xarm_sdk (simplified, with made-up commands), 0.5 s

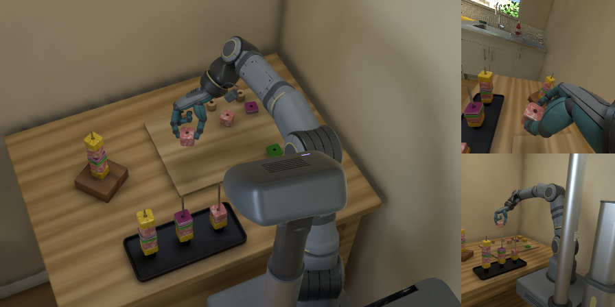R 462 105 214, -38 21 -90, 49 87 0, 16, tips 13 20 104, 13 59 105, 6 38 53. Base. Camera -440 434 1368, 56 -27 -79, -41 -91 2
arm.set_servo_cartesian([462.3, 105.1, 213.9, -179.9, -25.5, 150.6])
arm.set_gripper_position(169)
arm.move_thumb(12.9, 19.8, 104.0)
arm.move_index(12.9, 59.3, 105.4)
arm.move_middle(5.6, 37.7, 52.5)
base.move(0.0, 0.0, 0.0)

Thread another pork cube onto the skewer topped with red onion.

arm.set_servo_cartesian([335.7, 170.9, 237.1, -179.9, -26.1, 179.4])
arm.set_gripper_position(6)
arm.move_thumb(13.5, 26.4, 102.7)
arm.move_index(13.7, 52.3, 104.0)
arm.move_middle(5.6, 37.7, 52.4)
base.move(-0.1, 0.0, 0.0)
